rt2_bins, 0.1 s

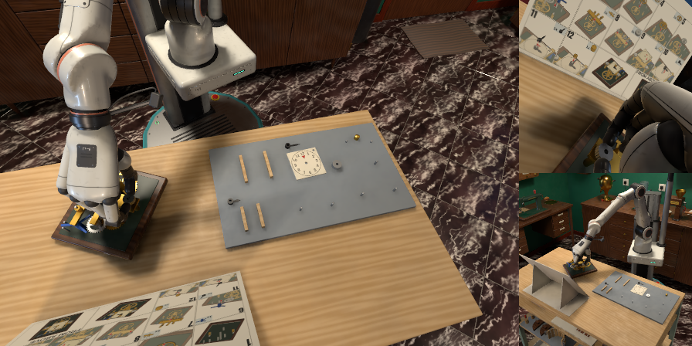R 514 -382 66, 0 0 -100, 81 -59 0, 8, tips 25 44 155, 26 85 156, 9 63 102, -14 59 90, -31 58 82. Base. Camera 870 -300 661, -38 30 -87, 55 83 5

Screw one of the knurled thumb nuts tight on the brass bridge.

0 128 128 128 128 128 128 231 128 126 128 128 130 128 128 128 128 128 128 128 128 128 128 128 128 128
